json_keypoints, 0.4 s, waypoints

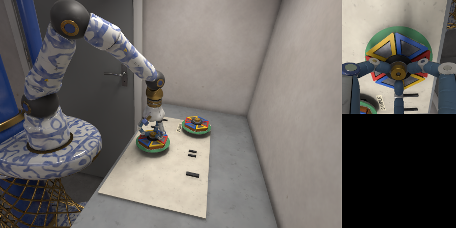R 431 164 70, 0 0 -100, -82 57 0, 33, tips 0 -25 132, 21 12 132, -21 12 132. Base. Camera 624 -524 561, -15 87 -47, 97 21 8
{"arm": {"points": [430.8, 163.3, 190.0, 453.1, 148.6, 70.0, 409.3, 178.8, 70.0], "thumb": [0.0, -25.2, 132.2], "index": [21.1, 12.1, 132.3], "middle": [-21.2, 12.0, 131.9]}, "base": [0.0, 0.0, 0.000]}

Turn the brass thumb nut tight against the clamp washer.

{"arm": {"points": [431.4, 162.9, 189.8, 457.1, 170.4, 69.9, 405.5, 156.4, 69.8], "thumb": [0.0, -25.1, 132.2], "index": [20.9, 12.0, 132.3], "middle": [-21.0, 11.7, 131.8]}, "base": [-0.1, -0.2, 0.000]}
